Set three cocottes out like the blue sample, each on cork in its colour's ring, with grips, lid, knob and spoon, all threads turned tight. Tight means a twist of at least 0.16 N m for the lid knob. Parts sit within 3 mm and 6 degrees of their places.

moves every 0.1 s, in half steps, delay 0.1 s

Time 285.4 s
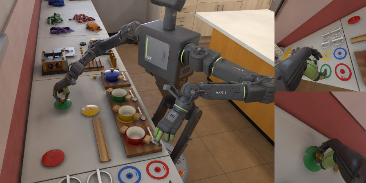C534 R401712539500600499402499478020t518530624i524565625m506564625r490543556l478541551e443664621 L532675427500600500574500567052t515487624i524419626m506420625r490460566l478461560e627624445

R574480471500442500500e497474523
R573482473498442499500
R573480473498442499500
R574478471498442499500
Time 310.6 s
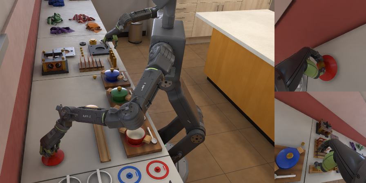C534 R461675648500600500401500511042t515518624i523575625m506576625r490540566l478539560e548623690 L407722448501600500593499538019t516472624i524438625m505437625r490458557l478458552e501652434

L504506500507584499500
L504504502516572498500
L503504503517570497500t500482494r500499499
L504506502507586499500
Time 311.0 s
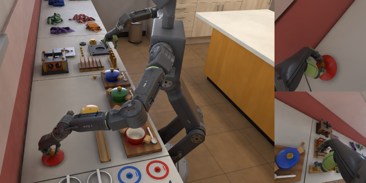C534 R461675648500600500401500511042t515518624i523575625m506576625r490540566l478539560e548623690 L407722448502600504599498487019t516471624i524437625m505437624r490458557l478458551e501649433

L505508498494608504500
L504508495489620510500
L502506496494592508500t499483495i498509497
L503506499498542504500
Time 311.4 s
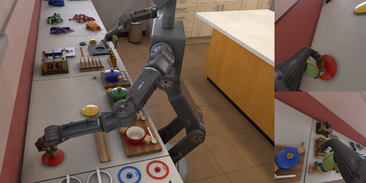C534 R461675649500600500401500511042t515518624i523575625m506576625r490540566l478539560e548623690 L407722448501600500558499418019t516471623i524437625m505437624r490457556l478458551e486655445

hold
L503506497500502500500
hold
hold
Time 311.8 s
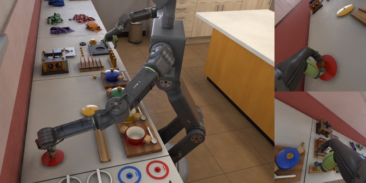C534 R461675648500600500401500511042t515518624i523575625m506576625r490540566l478539560e548623690 L407722448500600500550500413019t516471624i523437625m505437624r490457556l478458551e485655445

L501500498t499491498i499505499m500504499
L503500499t500499500i500501500m500501500
Lt500502500i500498500m500498500
L503502497499494497500t500504500i500496500m500496500
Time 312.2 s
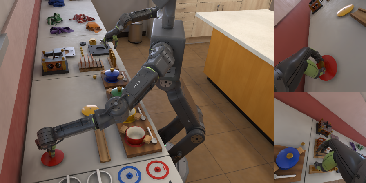C534 R461675648500600500401500511042t515518624i523575625m506576625r490540566l478539560e548623690 L407722448500600500549500413021t516472624i523437625m505436625r490457556l478458551e484655445

L503502497498466499500t500504500i500495500m500495500
L503498497498436499500t500502500
L504494500499426502500t500501500i500497500m500498500r500501502l500501501
L502494501501430503500t500501500m500499500l500500502
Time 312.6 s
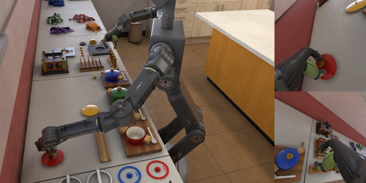C534 R460675648500600500401500511042t515518624i523575625m506576625r490540566l478539560e548623690 L407722447502600499569498428030t515476624i524431625m505431625r490457556l478458551e492655440

L501496503502434501500i500499500l500500502
L501496503500436500500i500499500m501499500r500500502l500500503
L501498503499438502500r500503504l501502505
L501496503501440503500r500501506l501501503e513502495
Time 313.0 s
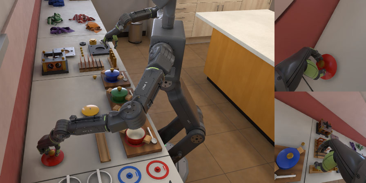C534 R461675648500600500401500511042t515518624i523575625m506576625r490540566l478539560e548623690 L407722447501600499597498476032t515477624i524429625m506430625r490458559l478459554e501650433

L501496503502436501500m500499500l500500502e515530506
L502496501500426500500r500499503l500500502e509552519
L501496498499416502500r500500502
L500496496499408502500
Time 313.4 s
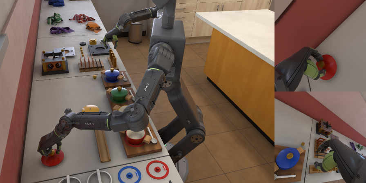C534 R461675648500600500401500511042t515518624i523575625m506576625r490540566l478539560e548623690 L407722448501600501596499527033t515477624i523429625m506429625r490459565l478460558e503658436

L501496498498404499500l501501501
R502498501 L500496500498400499500
L500496500498400499500
L502496501500400500500
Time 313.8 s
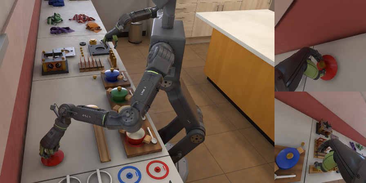C534 R461675648500600500401500511042t515518624i523575625m506576625r490540566l478539560e548623690 L407721447500600501555499584033t515477624i523429625m506429625r490460566l479461559e493668448

L504496500500408500500
L504498502499434497500
L502498501499462497500
hold
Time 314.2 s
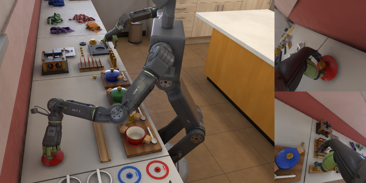C534 R460675649500600500401500511042t515518624i523575625m506576625r490540566l478539560e548623690 L407721447500600501500499600033t515477624i523429625m506429625r490460566l479461559e483671459

L504498500500496500500
hold
hold
L500498500e495492496
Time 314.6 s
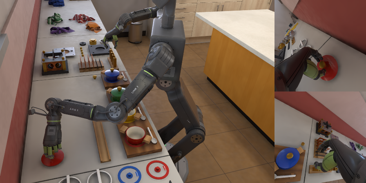C534 R461675648500600500401500511042t515518624i523575625m506576625r490540566l478539560e548623690 L407721447499600501496499600033t515477624i523429625m506429625r490460566l479461559e483671460

Le491480485
Le492472479
Le492470479
Le488468482
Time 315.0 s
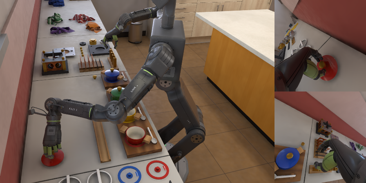C534 R461675648500600500401500511042t515518624i523575625m506576625r490540566l478539560e548623690 L407721447500600500496500600033t515477624i523429625m506429625r490460566l479461559e481666456

Le488466484
Le489466486
Le489466486
Le485466489
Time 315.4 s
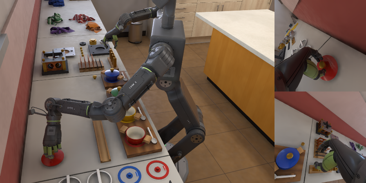C534 R461675648500600500401500511042t515518624i523575625m506576625r490540566l478539560e548623690 L407721447500600500496500600033t515477624i523429625m506429625r490460566l479461559e479658452

Le486466492
Le488466493
Le489472495
hold
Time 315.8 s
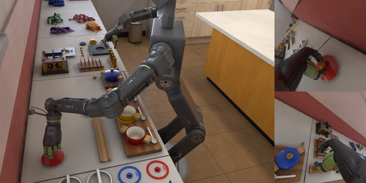C534 R461675648500600500401500511042t515518624i523575625m506576625r490540566l478539560e548623690 L407721447500600500496500600033t515477624i523429625m506429625r490460566l479461559e477651450

hold
hold
Lt500492500i500509500m500508500
L500498500t500489500i500511500m500511500
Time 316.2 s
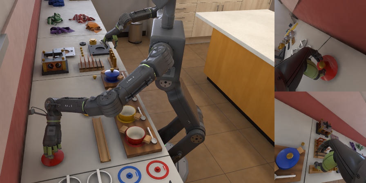C534 R461675648500600500401500511042t515518624i523575625m506576625r490540566l478539560e548623690 L407721447500600501496499600032t515477624i524430625m506429625r490460566l479461559e477651450

L497498501t500499500i500501500m500500501
Lt500495498i499500499m500499499r500500499l500500499
L500500500t502487496i499504498m500503498r500500497l500500497
L501502498t502482495i499508498m500507497
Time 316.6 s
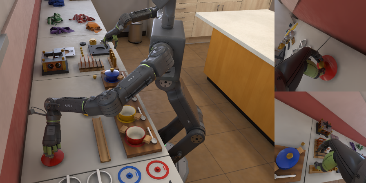C534 R461675648500600500401500511042t515518624i523575625m506576625r490540566l478539560e548623690 L406721448500600501496499600022t515471623i523435625m506434625r490460564l479461558e476651451

L503502499500506500500t502484495r500500497l501500497
L503504499500520500500t502483495i499509497m500508497r500500497
L503504499500540500500i499510497l501499498
L503504499501568498500t501484495r500500497l500499498
